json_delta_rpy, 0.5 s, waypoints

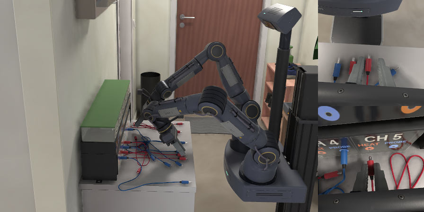R 606 -178 46, 57 0 -82, -1 -100 0, 11. L 391 112 46, -57 2 -82, 4 100 -1, 24. Base. Camera 470 1699 858, 1 -93 -36, -100 -2 1

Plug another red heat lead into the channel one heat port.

{"right": {"position": {"x": 5.6, "y": -0.2, "z": -0.7}, "grip": 0.00}, "left": {"position": {"x": 0.0, "y": -1.5, "z": -4.8}, "rotation": {"roll": 0.0, "pitch": -0.1, "yaw": 0.0}}, "base": {"forward": 0.5, "left": 0.5, "turn_left": 0.0}}
